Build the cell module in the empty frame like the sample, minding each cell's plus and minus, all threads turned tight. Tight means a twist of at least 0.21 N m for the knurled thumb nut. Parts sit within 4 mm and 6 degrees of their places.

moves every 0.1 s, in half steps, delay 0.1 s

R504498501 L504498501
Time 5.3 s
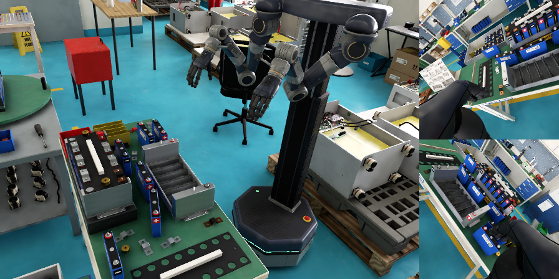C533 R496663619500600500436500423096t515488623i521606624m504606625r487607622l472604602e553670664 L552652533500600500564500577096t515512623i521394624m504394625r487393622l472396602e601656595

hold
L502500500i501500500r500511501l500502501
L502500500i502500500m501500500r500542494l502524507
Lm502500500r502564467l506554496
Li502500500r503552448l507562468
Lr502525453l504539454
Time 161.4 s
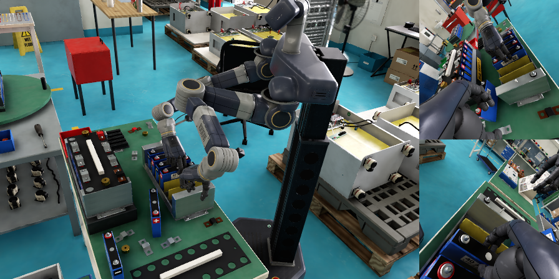C533 R476714515502600495547495412024t515527625i524566626m506567625r490542556l478542551e498664606 L496687452500600500567500426041t515481624i524426626m506426625r490460566l479461559e487623498

Re500498500
Rt505535485r500501500
R502498502t504527490i498486495m499489495 Lt500501500i500499500m500499500
Rt501509498i499495499m500496499
Rt500499500i500501500m500501500r500499500
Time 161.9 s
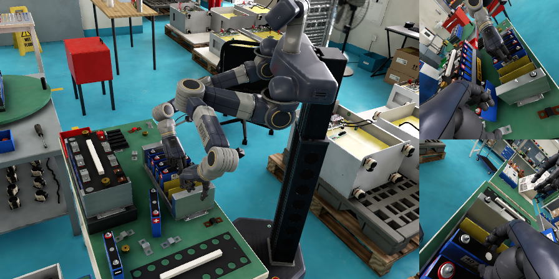C533 R476714515502600495547495412024t515528625i524566626m506567625r490543556l478542551e498664606 L496687452500600500567500426041t515481624i524426626m506425625r490460566l479461559e487623498

Rt500498500i500502500m500502500
Rt500498500i500504500m500504500
R503500504t500497500i500504500m500504500
Rt500495500i500504500m500504500r500500503l500499504
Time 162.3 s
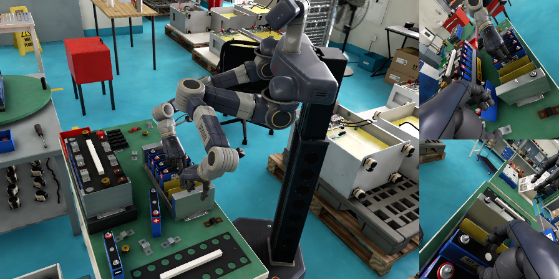C533 R476714515502600495547495412030t515524625i524569626m506570625r490542556l478542551e498664605 L496687452500600500567500426042t515482624i524425626m506425625r490460566l479461559e487623498

Rt500495499m500501500r500499504l500499503
Rr500499508l501498506
Rl500500503
R503496504i500499500l500500503 L502494502
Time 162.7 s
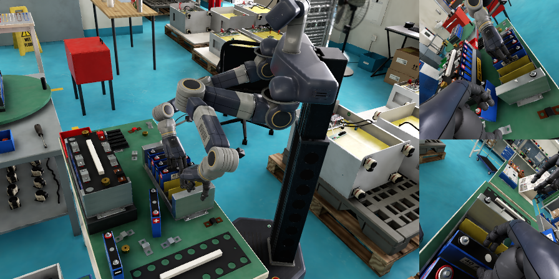C533 R476714515502600495547495412035t515521624i524572626m506572625r490540562l478540555e498664605 L496687452500600500567500426042t515482624i524425626m506425625r490460566l479461559e487623498

R501478506r500500502l500500502 L502472502e506460501
R503456514500502500500r500500502 L503448504e515426503
R506444542500508500500t500499501 L503440504e523414504
R508444572500512500500t500501501l501500501 L503444504e527420503
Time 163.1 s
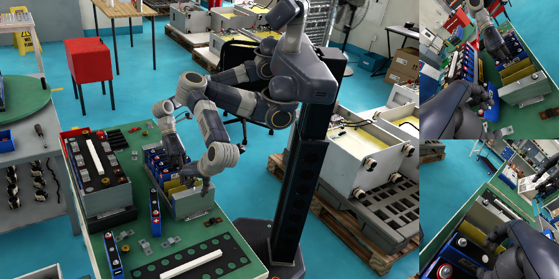C533 R476708517502600496546495411037t515520624i524572626m506572625r490540566l478540558e498662611 L496680452500600500567500426042t515482624i524425626m506425625r490460566l479461559e490610499

R510456592500514500500 L503464504e519452502
R510470600502516500500t500502500
R510476602502516500500l500499501e534502591
R510476602502516500500e540498588
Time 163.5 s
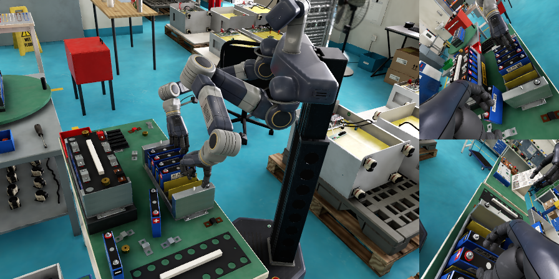C533 R478700535501600496536496407035t515521625i524571626m506572625r490541566l479540559e501663626 L496674453500600500567500426042t515482624i524425626m506425625r490460566l479461559e493603499

R510476604502516500500e547502582
R512476604502516500500e552502577
R512476604502516500500e555498571
R510476604504516499500e557498564
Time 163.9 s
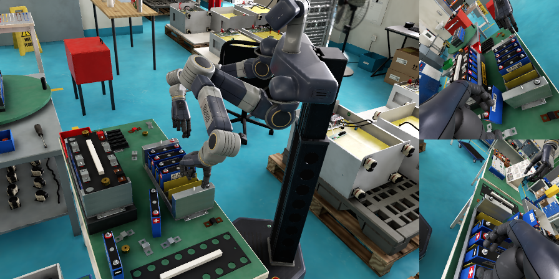C533 R480694558500600496524496403035t515522625i524571626m506572625r490540566l478539560e512663646 L496674452500600500567500426042t515482624i524425626m506425625r490460566l479461559e493603499

R508476604502516500500e558498556
R510476602502516500500e561496553
R510476602504516499500e560492547 L502498500
R510476602504516499500e559490541
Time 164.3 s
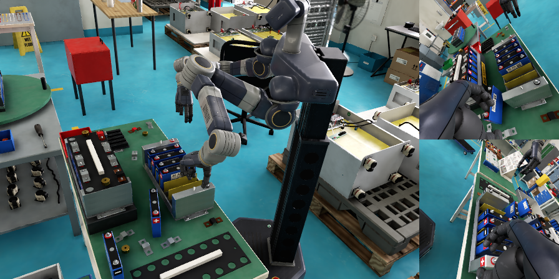C533 R482689584500600498510498401035t515522625i524571626m506572625r490540566l478539560e530662662 L496674453500600500567500426042t515482624i524425626m506425625r490460566l479461559e493603499

R510478602502514500500e560492537
R509478598502514500500e555490532
R508480580502512500500e543490522
R507486558502510500500e529494513
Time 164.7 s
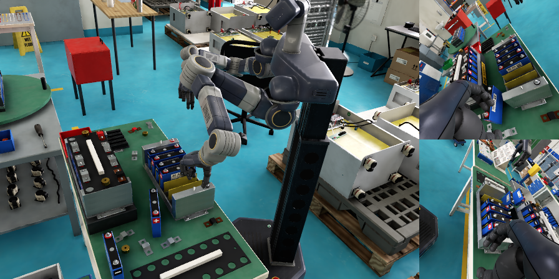C533 R483684607500600499498499400035t515522625i524571626m506572625r490540566l478539560e543661669 L496674453500600500567500426042t515482624i524425626m506425625r490460566l479461559e493603499

R504492530e513498506
Re500496502
hold
R502500498
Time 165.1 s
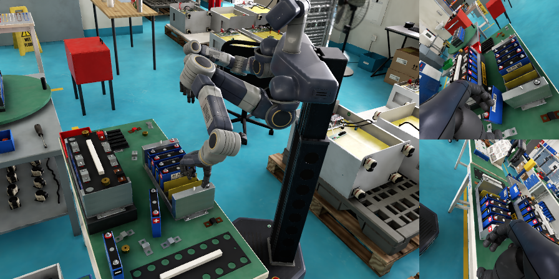C533 R484682612500600500495500400035t515522625i524571626m506572625r490540566l478539560e545660670 L496674453500600500567500426042t515482624i524425626m506425625r490460566l479461559e493603499

hold
hold
R504500497
hold
R502500498
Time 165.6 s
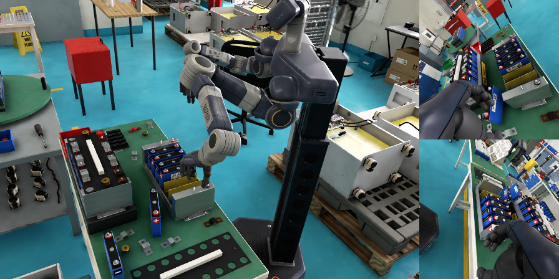C533 R484683612500600500495500400035t515522625i524571626m506572625r490540566l478539560e545660670 L496674453500600500567500426042t515482624i524425626m506425625r490460566l479461559e493604499

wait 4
L502500498500498500500
L499502496500494500500
L499504494500492500500e495512503
L496506493500488500500e492520502
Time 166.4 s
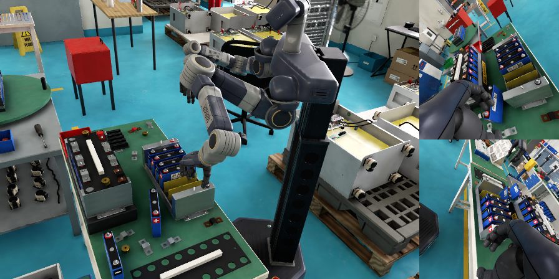C533 R484683612500600500495500400035t515522625i524571626m506572625r490540566l478539560e545660670 L496674452500600500569500428042t515482624i524425626m506425625r490460566l479461559e492605499

L494508491498484500500e493522504
L493508487498480500500e491524504
L493508485498478500500e491528504
L490510482498474502500e490532502
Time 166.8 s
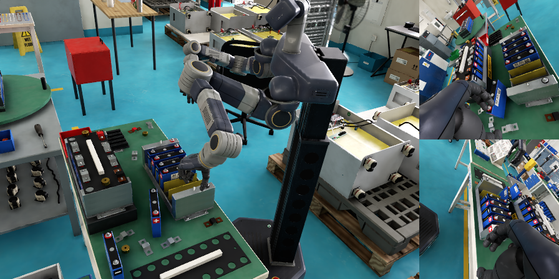C533 R484683612500600500495500400035t515522625i524571626m506572625r490540566l478539560e545660670 L494676450500600499578499438042t515482624i524425626m506425625r490460566l479461559e490610499

L488510480498472502500e489538504
L487508476496470503500e489544506
L487508474497468505500e489550506
L486506472497466507500e491548506
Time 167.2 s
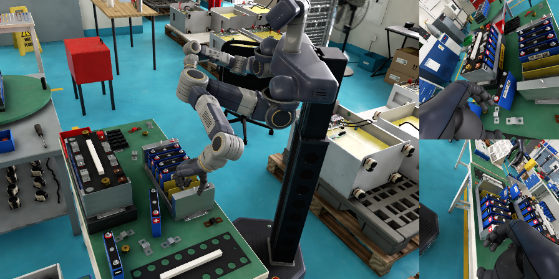C533 R484683612500600500495500400035t515522625i524571626m506572625r490540566l478539560e545660670 L491678445499600497590499457042t515482624i524425626m506425625r490460566l479461559e488619500

L486504470496464509500e492554510
L486500468496464511500e493564507
L484496469496464513500e495564507
L482492469495466517500e501566506
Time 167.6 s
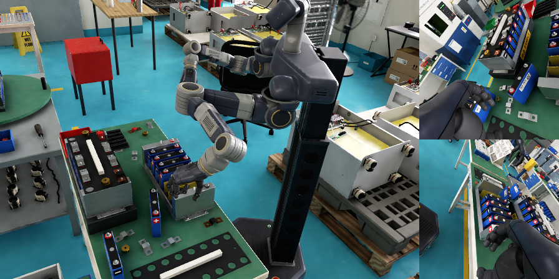C533 R484683612500600500495500400035t515522625i524571626m506572625r490540566l478539560e545660670 L487678438494600494598505483042t515482624i524425626m506425625r490460566l479461559e487632501

L480486471496468521500e504572507
L477482476496470523500e509572506
L476476482497474525500e512574510
L473470489499478527500e516576509
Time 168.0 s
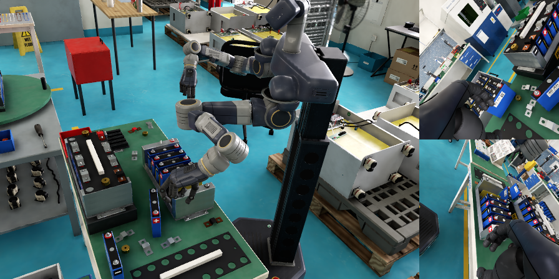C533 R484683612500600500495500400035t515522625i524571626m506572625r490540566l478539560e545660670 L481675432480597488598521507042t515482624i524425626m506425625r490460566l479461559e488648502

L469464500502484530500e522578508
L467462511503490534500e528580509
L466456523505496536500e532578508
L451438540513506536500e531566500
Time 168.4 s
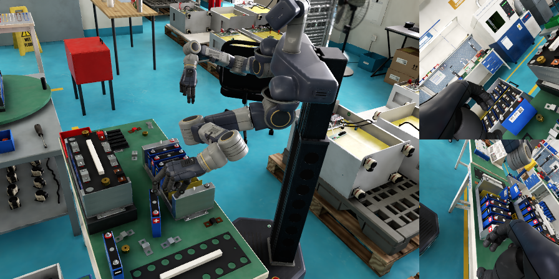C533 R484683612500600500495500400035t515522625i524571626m506572625r490540566l478539560e545660670 L473667433460590486589542517042t515482624i524425626m506425625r490460566l479461559e494666504

L428416559521518535500e522542489
L415406576528526527500e513522481
L418408592534532520500e506512478
L429418604537536511500e503508475
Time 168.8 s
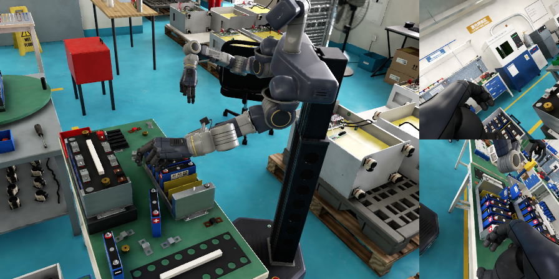C533 R484683612500600500495500400035t515522625i524571626m506572625r490540566l478539560e545660670 L456648448440580508580558514042t515482624i524425626m506425625r490460566l479461559e497672500

L442428607531536502500e502504471
L453440595513534495500e501500463
L464454574495532495500e501494453
L471470561486530493500e502492449
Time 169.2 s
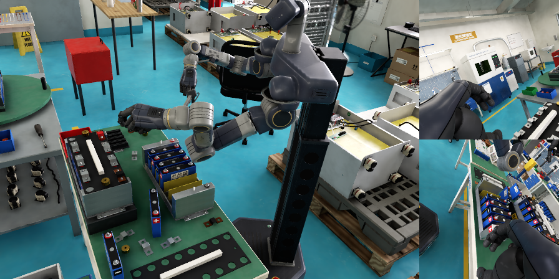C533 R484683612500600500495500400035t515522625i524571626m506572625r490540566l478539560e545660670 L444635469446576535582557504042t515482624i524425626m506425625r490460566l479461559e498672494

L476484556484526489500e502490449
L479498551483524485500e504490448
L483512548482522481500e506488448
L486526542484520479500e510488447
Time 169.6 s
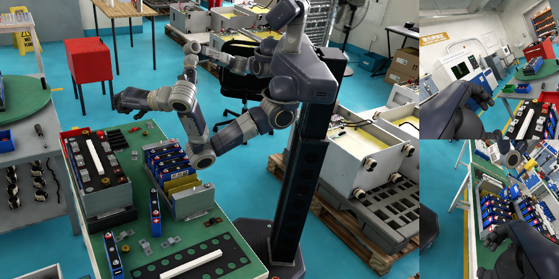C533 R484683612500600500495500400035t515522625i524571626m506572625r490540566l478539560e545660670 L438632484464587534586545477042t515482624i524425626m506425625r490460566l479461559e498669480

L490536533487516474500e512488449
L495536515487506476500e514488446
L504524491487490484500e523488438
L513512471486476493500e531490431
